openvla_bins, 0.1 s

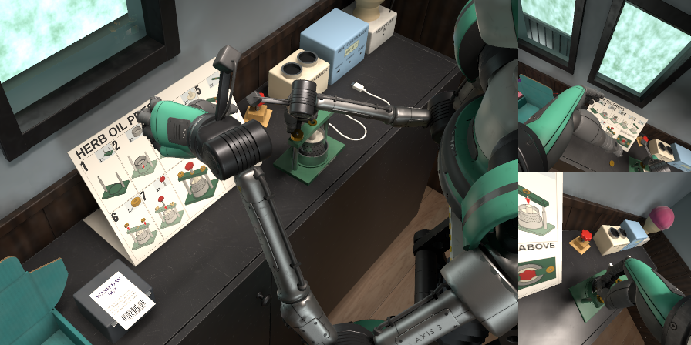R 82 -98 1437, 0 67 75, 10 -74 66, 0, tips 26 49 117, 23 54 123, 6 60 123, -10 43 56, -22 42 51. L -99 -96 894, 15 -25 96, 99 6 -13, 96, tips 15 12 123, 21 -106 124, 4 -106 125, -13 -107 122, -28 -104 102. Base. Camera 1150, 0 -66 -75

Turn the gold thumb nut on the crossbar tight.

128 128 128 128 128 128 0 129 126 130 128 128 128 128 128 128 128 128 128 128 128 128 128 128 128 128 128 128 255 128 128 128 128 128 128 128 128 128 128 128 128 128 128 128 128 128 128
